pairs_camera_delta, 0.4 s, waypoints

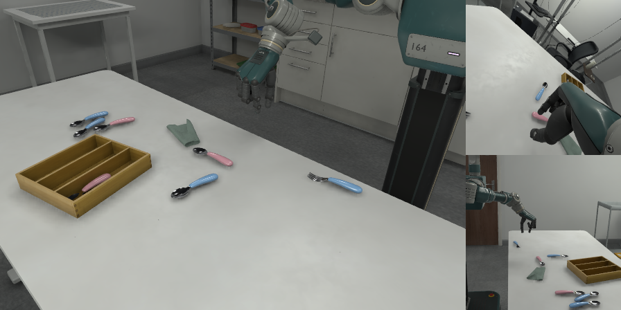R 61 -115 895, -1 85 52, -68 38 -63, 25, tips 15 7 124, 17 50 125, 6 44 74, -10 40 67, -22 39 60. Camera 535, 1 -85 -52

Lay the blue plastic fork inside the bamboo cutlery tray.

position x=+126 y=+95 z=-46 rotation rx=-1.7 ry=-4.4 rz=-8.6 grip=-1 thumb thumb_x=+0 thumb_y=+0 thumb_z=+0 index index_x=+0 index_y=+1 index_z=+0 middle middle_x=+0 middle_y=+0 middle_z=+1 ring ring_x=+0 ring_y=+0 ring_z=+0 little little_x=+0 little_y=+0 little_z=+0
